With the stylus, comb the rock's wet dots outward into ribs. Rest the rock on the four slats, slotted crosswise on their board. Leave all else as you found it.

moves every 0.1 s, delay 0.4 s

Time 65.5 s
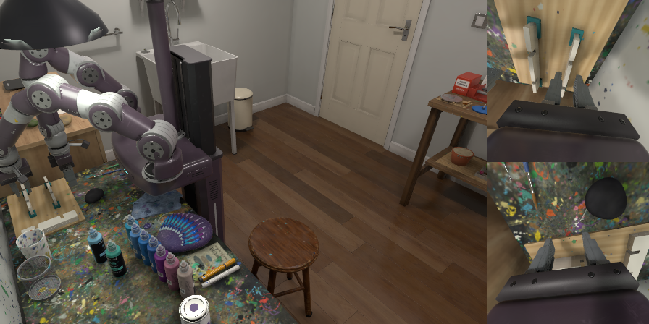C534 R334693507500600499560499420055e342567513 L303686483484597520423500437025e367588470

Re501501501
R502500501e510503508
Re513503510
Re516504512 L502498499
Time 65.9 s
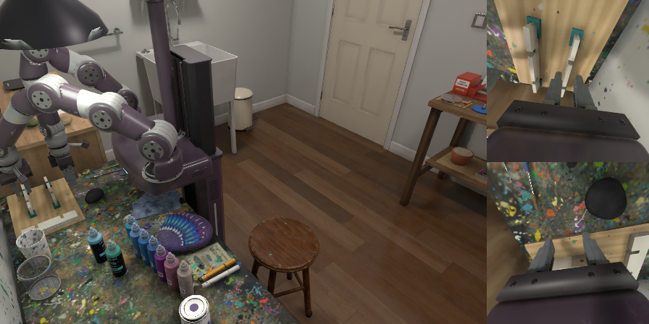C534 R334693507500600499560499420055e342567513 L303686483484597520423500437025e367588470

R503496497e504498499 L510491487500494499500
R506491491e510493499 L521482471501487497503
R509484481 L528476461502483495500
R513478472 L530476459502482494500
R514483464 L530476458502482494500
R514493458 L529477458502481494500
R514503455 L528478460501481494500
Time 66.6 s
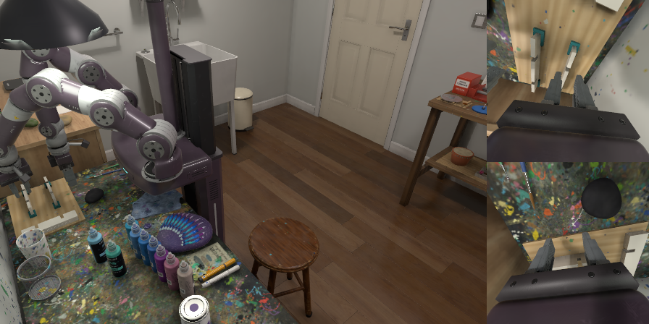C534 R335691505500600498560498420055e343566513 L309681476484597519431503428028e370582467

R514509455 L526480463501482494500
R514511457 L523482467501482495500
R513511460 L520484471501482495500
R510509468 L516487476501481494500
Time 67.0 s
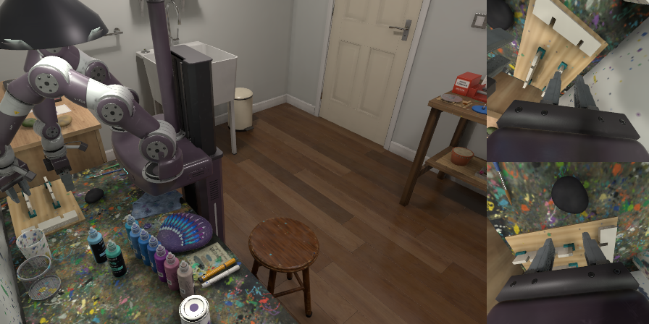C534 R341686489500600499560500420055e354562508 L321671458486597519454510412028e380572458

R507506478 L512490480501481494500
R504503488e507510503 L508493485500482494500e502498496
L505495488500482495500
L505497490500482495500
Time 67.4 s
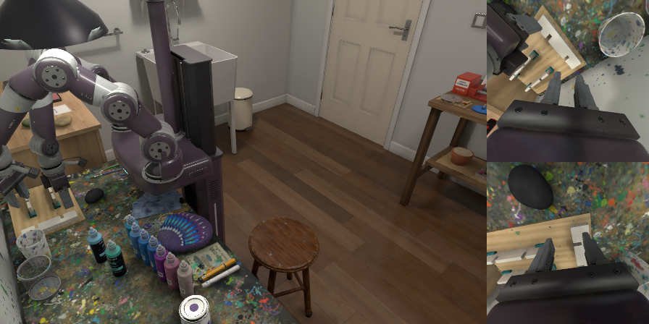C534 R346691471500600500560500420055e359568496 L330664444488598518480515403028e388565452

L504495490500482495500
L503497492501484496500
L502498494500488497500
L502498497500493498500
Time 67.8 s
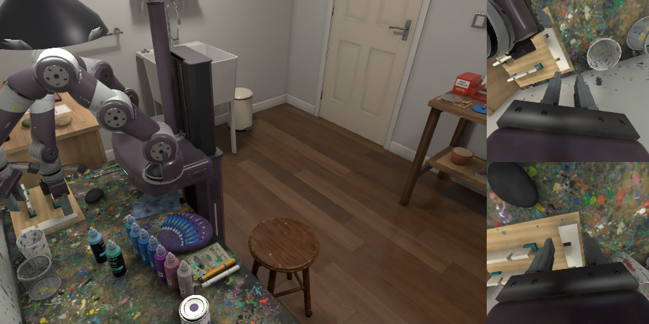C534 R348692467500600499560499420055e361572495 L333662438491598516504517402028e390564449

R501499501
hold
hold
hold
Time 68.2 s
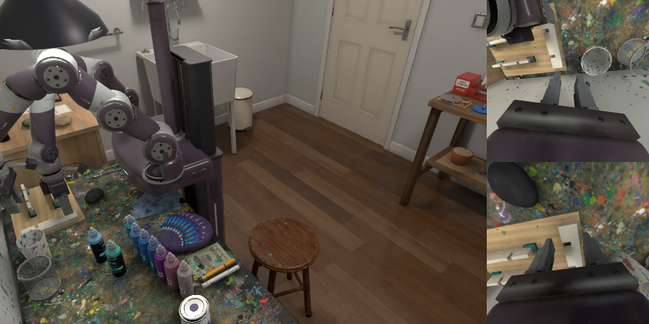C534 R348692467500600499560499420055e361572495 L334661435493599515528517405028e390564448

hold
L500500501
R500500501
L500499502
R500499501
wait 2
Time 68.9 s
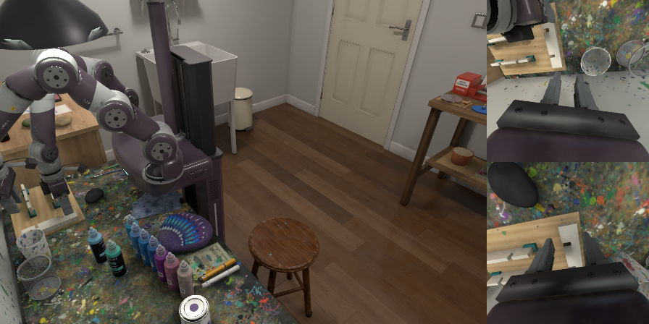C534 R348692467500600499560499420055e361572495 L334661434494599515530517406028e390564447

R503507500
R504515499
R503519499
R502517500
R501511501
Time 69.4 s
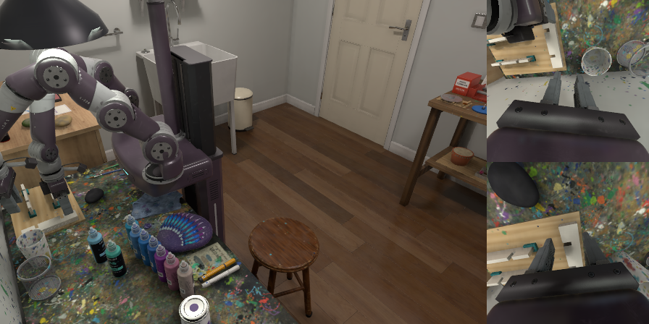C534 R348692467500600499560499420055e361572495 L334661435494599515530517406028e390564448

hold
hold
R501499501500500501480
hold
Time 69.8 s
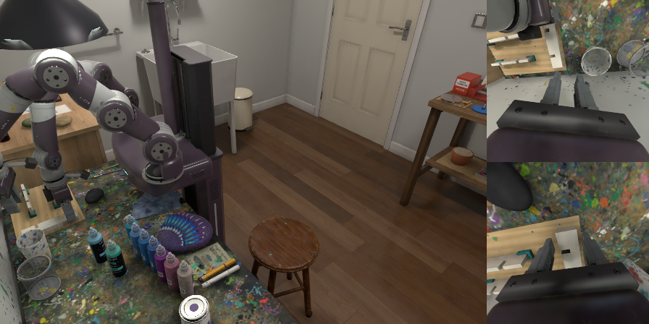C534 R349699466500600499560499420055e360578491 L334661435494599515530517406028e390564448

R501499500500500500500
R501499500500500500492
R500498501
R500490501
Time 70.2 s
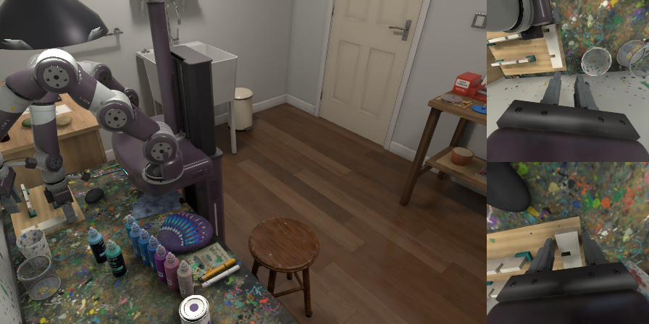C534 R349700466500600499560499420041e360578490 L334661435494599515530517406028e390564448

R500480501 L500499502
R498471505498501499500 L498500510503500502500
R495467511497503499500 L494502521506500503500
R488470522493506497500 L490503535510500504500
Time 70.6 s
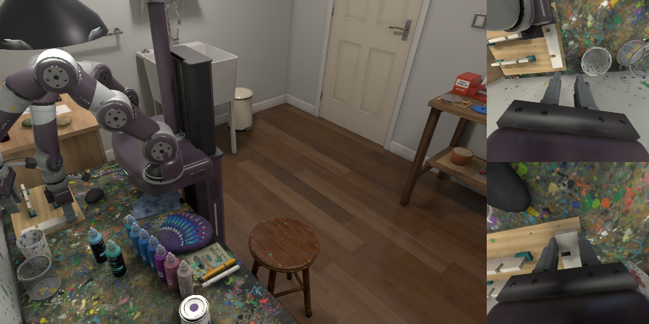C534 R349700466500600499560500420039e360578490 L334661435494599515530517406028e390564448

R481475532489508496500 L487504547514500506500
R477480537487510495500 L484504555516500507500
R479484537486510494500 L484504557517500508500
R482488533486510493500 L484504556517500508500
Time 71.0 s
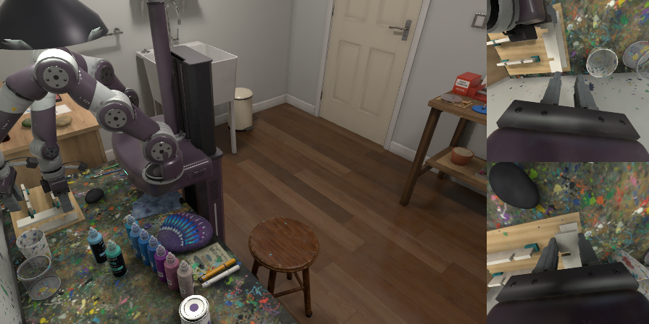C534 R347689468500600496558497419039e361570498 L333661439491598520530521407028e389565448

R485491529486510493500 L484504555517499508500
R488494524486511493500 L484503554518500508500
R490496520486510493500 L486503550516500507500
R492497519487510492500 L489502540513500506500
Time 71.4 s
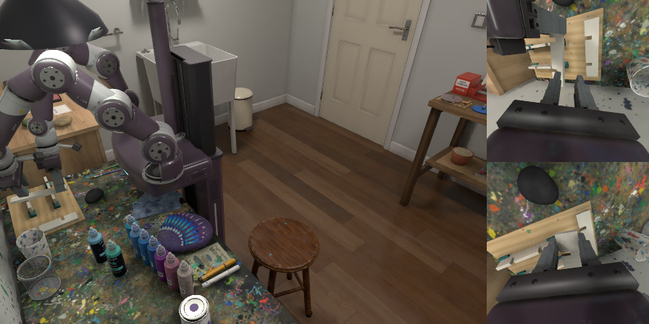C534 R338680483507597477546477414039e357562518 L326664460483590540526543414028e386566452

R493497519487510491500 L493501527509500504500
R493497519487509491500 L496499513506500503500
R493498518487508491500
R495498515489506492500 L501499501
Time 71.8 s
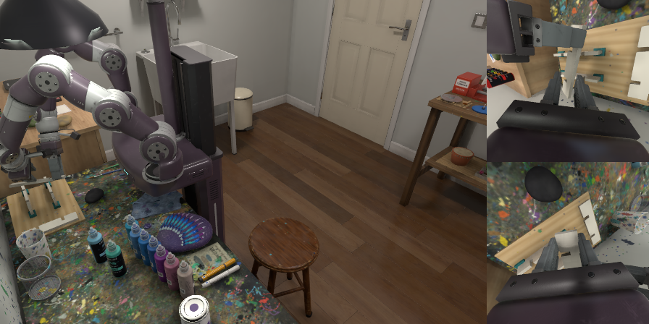C534 R333678492511590458531457415039e354564532 L319665480475578557521562425028e380571457

R497498511492505493500
hold
R501499501
L502499499
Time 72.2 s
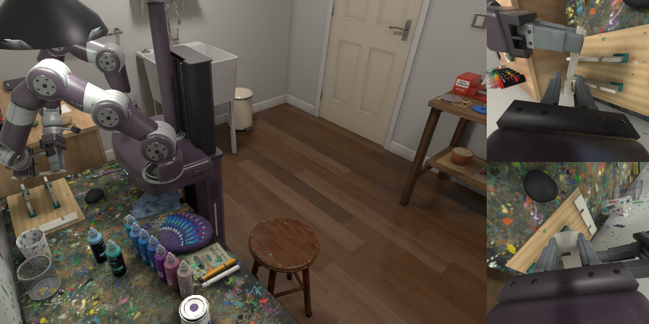C534 R329676502516576438511436424039e347569542 L316666490471570566518571432028e378574458

hold
hold
hold
hold
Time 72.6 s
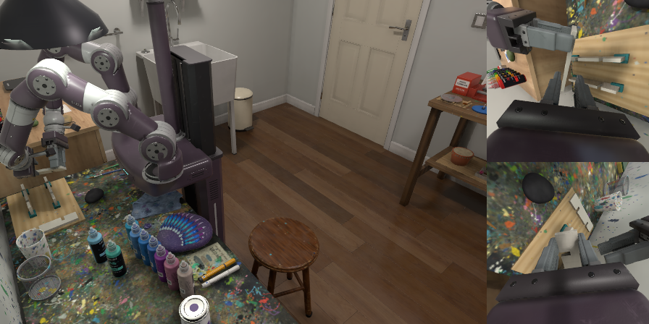C534 R328676505518571432503430429039e343571545 L316666490471570566518571432028e378574458

L502499499
R501499499
hold
hold
hold
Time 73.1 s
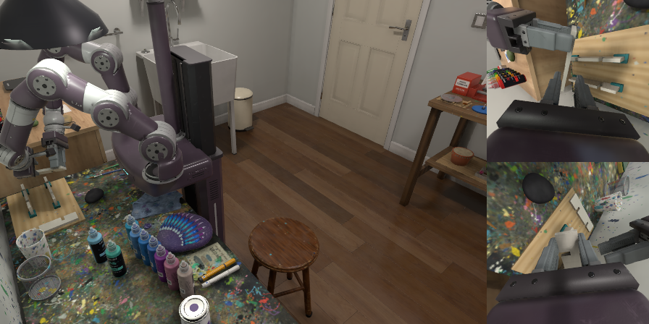C534 R328676505518571432503430429039e343571545 L316666490471570566518571432028e378574458

L498505507
L496511515
L494515520
L492516521500500500500
L494515519
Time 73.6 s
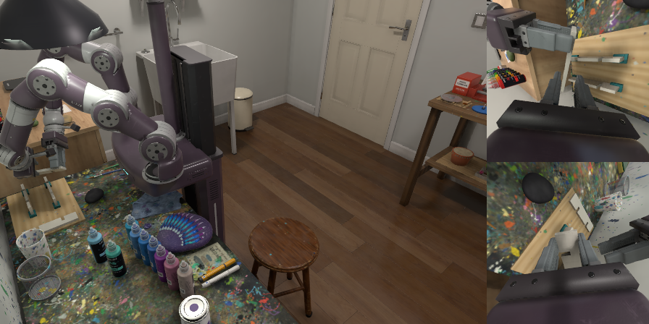C534 R328676505518571432503430429039e343571545 L316666490471570566518571432028e378574458

L496512514
L498507507
hold
hold
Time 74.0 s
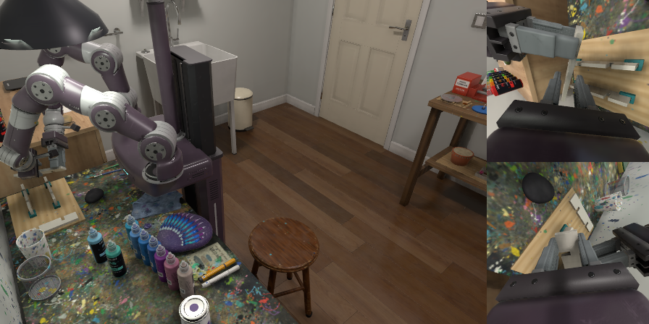C534 R328676505518571432503430429039e343571545 L313673499472570566518571432028e373579463

L502498499500499500472
hold
L501499500
hold
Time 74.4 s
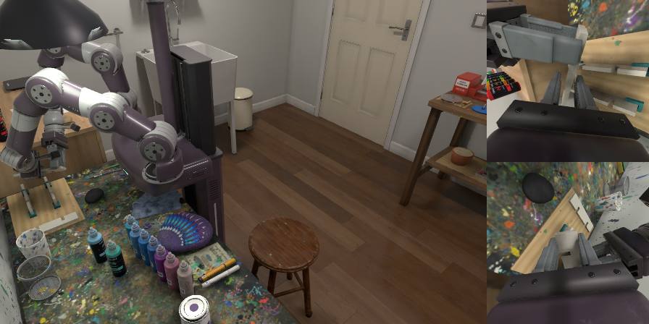C534 R328676505518571432503430429039e343571545 L312676502472570566518571432028e371582465

R502500499500501500528
hold
hold
hold
